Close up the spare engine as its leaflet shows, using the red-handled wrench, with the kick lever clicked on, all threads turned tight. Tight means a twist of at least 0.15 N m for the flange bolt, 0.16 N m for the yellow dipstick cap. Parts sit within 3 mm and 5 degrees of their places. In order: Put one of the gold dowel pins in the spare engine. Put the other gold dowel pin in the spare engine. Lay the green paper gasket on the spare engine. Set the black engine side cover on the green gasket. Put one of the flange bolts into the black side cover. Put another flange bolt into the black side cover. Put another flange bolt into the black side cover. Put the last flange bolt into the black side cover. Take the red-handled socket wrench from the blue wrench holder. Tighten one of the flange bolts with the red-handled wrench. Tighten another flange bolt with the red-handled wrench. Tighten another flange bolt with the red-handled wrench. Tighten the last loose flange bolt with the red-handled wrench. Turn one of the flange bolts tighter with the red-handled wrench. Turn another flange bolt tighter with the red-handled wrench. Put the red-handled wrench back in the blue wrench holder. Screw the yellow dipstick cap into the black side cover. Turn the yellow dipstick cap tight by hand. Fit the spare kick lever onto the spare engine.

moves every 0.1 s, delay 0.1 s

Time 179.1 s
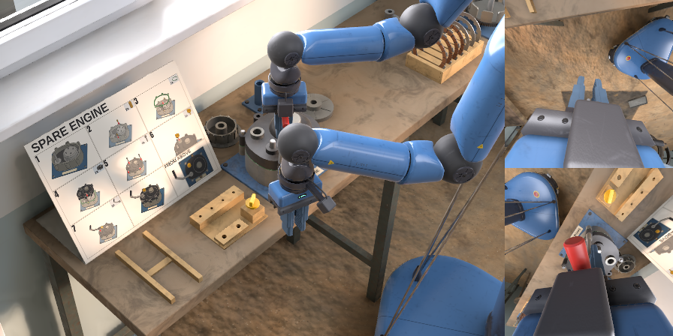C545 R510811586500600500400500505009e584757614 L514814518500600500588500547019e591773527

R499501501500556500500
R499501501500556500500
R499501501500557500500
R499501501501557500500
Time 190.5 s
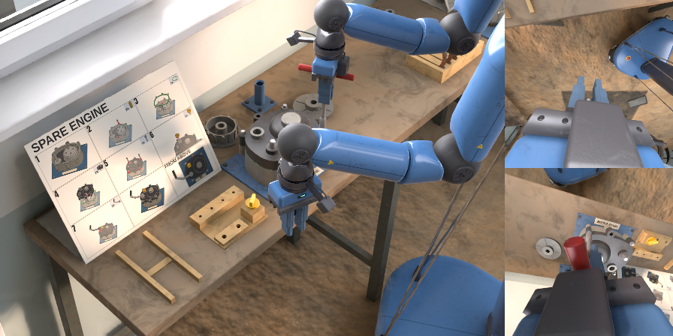C545 R535806612500600500467500406009e609771628 L514814518500600500588500547019e591773527

hold
hold
R500502500
R500505499
R500506500
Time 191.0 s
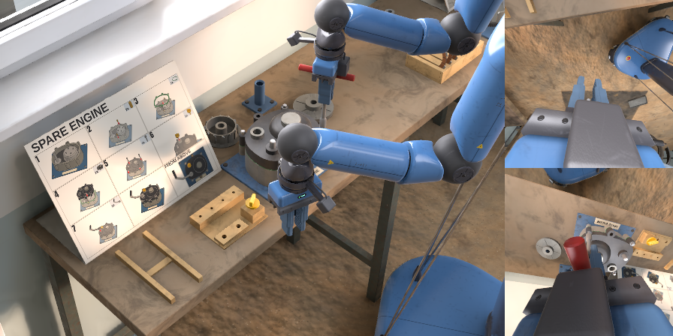C545 R535807612500600500467500406009e610771628 L514814518500600500588500547019e591773527

R500505500
R501504500
R500504500
hold
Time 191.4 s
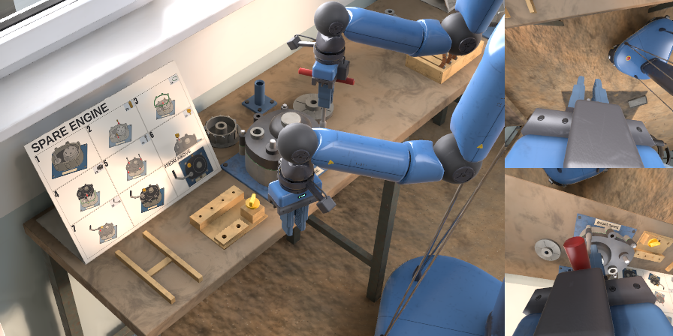C545 R535810612500600500467500406009e610771628 L514814518500600500588500547019e591773527

R500500500
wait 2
R500500500500523500500
R500500499500547500500
R500500499501555500500
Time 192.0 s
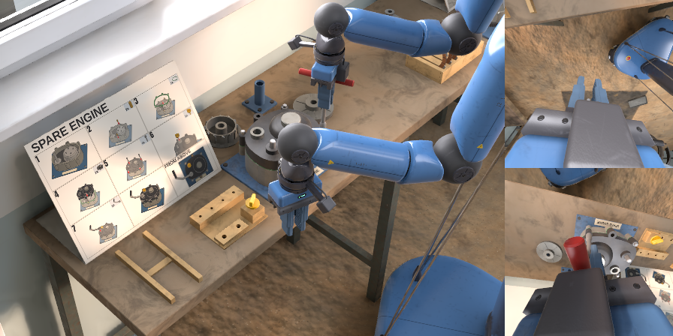C545 R535810612500600499454500411009e610771628 L514814518500600500588500547019e591773527

R499500499501555500500
R499500500500555500500
R499500500500555501500
R499500500500555500500
